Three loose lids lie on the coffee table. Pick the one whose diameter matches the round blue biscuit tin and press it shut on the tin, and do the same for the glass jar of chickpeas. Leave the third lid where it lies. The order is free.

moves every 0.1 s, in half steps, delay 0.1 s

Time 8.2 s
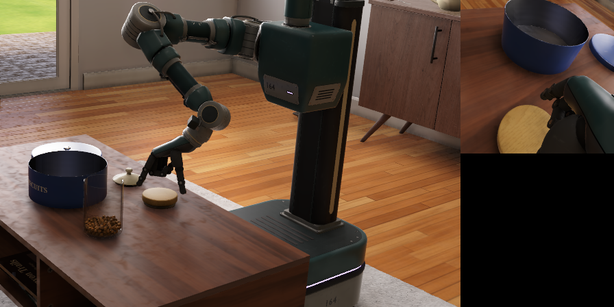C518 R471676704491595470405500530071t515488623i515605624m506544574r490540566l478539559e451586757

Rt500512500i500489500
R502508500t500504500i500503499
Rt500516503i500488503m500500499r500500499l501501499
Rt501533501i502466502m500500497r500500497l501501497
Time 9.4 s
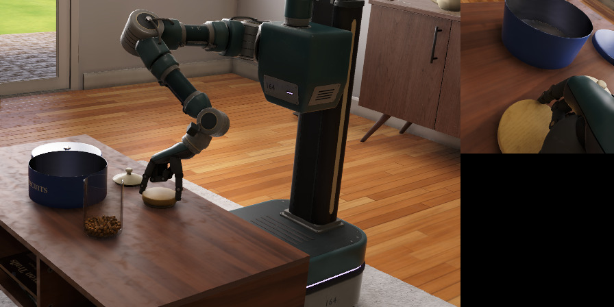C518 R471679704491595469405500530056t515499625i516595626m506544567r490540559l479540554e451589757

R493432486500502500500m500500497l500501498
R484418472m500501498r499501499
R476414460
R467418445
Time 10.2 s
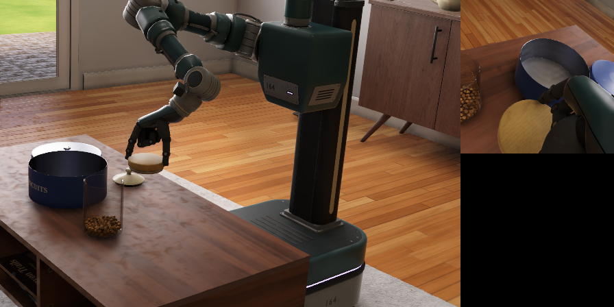C518 R461650689491595470405501531056t515499625i516595627m506545563r490542556l479542551e452573760

R450468415
R448478412
R448486414
R452498423498502501500t504547494r500501500
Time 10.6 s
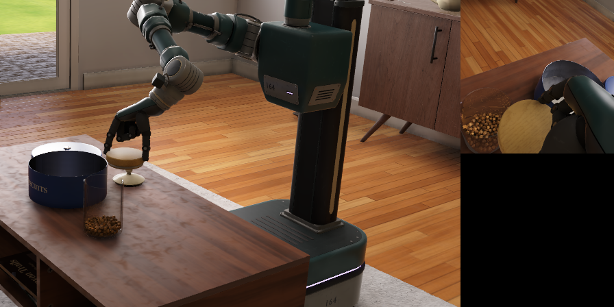C518 R450643671491595470405501531057t515499625i516595627m506545563r490542556l479542551e456574753

R460506435
R473516455
R485518474
R494514490
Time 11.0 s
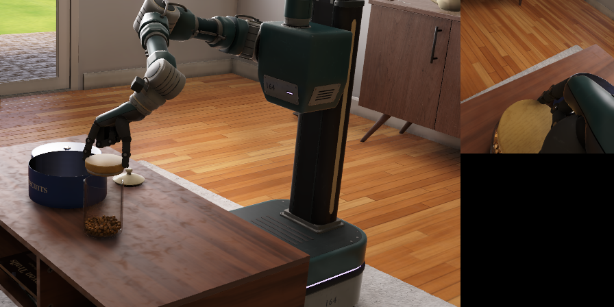C518 R442643657491595470405501532057t516499625i516595627m506545563r490543556l479542551e461579744

hold
R502504500
hold
hold
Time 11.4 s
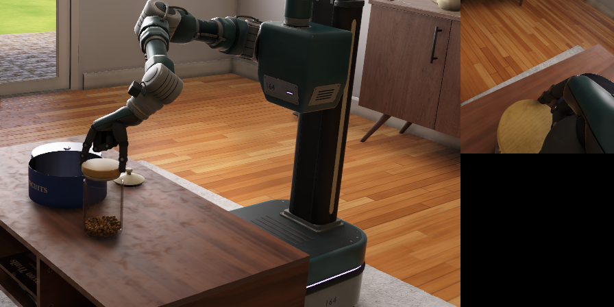C518 R441645656490595469405501532056t516499625i516595627m506545563r490543556l479542551e462580743

hold
R504502501
hold
hold
hold
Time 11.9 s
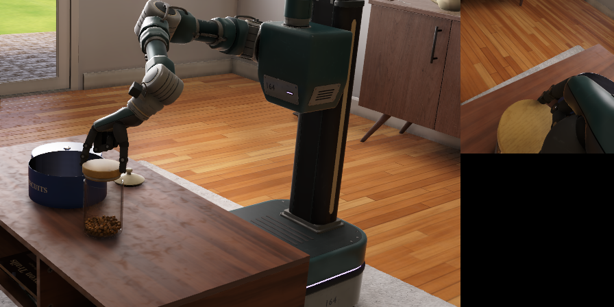C518 R441645656490595469405501532056t516499625i516595627m506545563r490543556l479542551e462580743

R506506501
R508512502
R508516502502500499500
R504516501
R502516500500500500500
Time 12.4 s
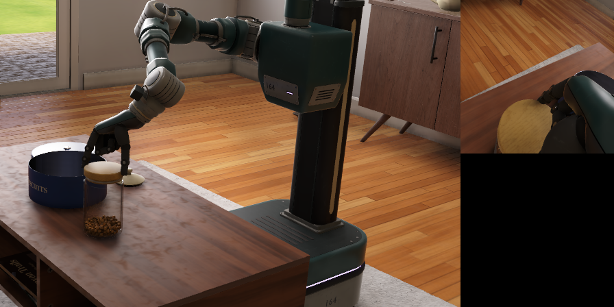C518 R442647656491595470405501532056t516499625i516595627m506545563r490543556l479542551e462581743

R500520500
R500520500
R500522500
R502522500
